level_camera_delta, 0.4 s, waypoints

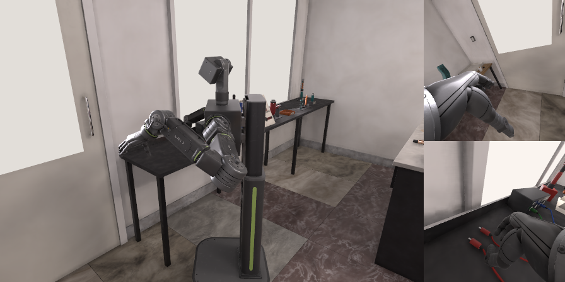R -236 701 2080, -41 90 15, 35 0 94, 12, tips 14 22 90, 14 57 92, 6 37 62, -8 33 56, -18 33 50. L -297 393 954, -16 94 31, 99 14 8, 81, tips 13 10 103, 18 -89 104, 3 -90 105, -11 -90 102, -24 -88 86. Base. Camera 743, 0 34 94, 100 1 0

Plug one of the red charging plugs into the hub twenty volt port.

R468534508500500500501t500500500i500500500m500500500r500500500l500500500 L500500500500500500500 B500500500
